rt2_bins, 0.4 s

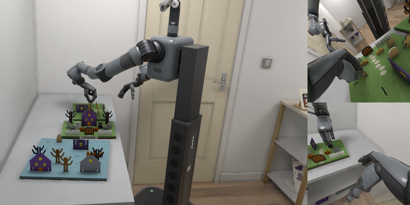R 430 -109 78, -10 52 -85, 99 2 -10, 96, tips 17 -13 122, 29 106 123, 6 107 125, -18 107 121. L 560 127 68, -4 -4 -100, 71 70 -6, 0, tips 17 -41 123, 24 -55 124, 6 -54 124, -14 -43 56. Base. Camera -810 1639 764, 47 -82 -32, -85 -52 9

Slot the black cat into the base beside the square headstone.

0 128 128 128 128 128 128 0 128 128 128 128 128 128 128 128 128 128 128 128 128 128 122 127 129 127 255 128 128 128 128 128 128 128 128 128 128 128 128 128 128 128
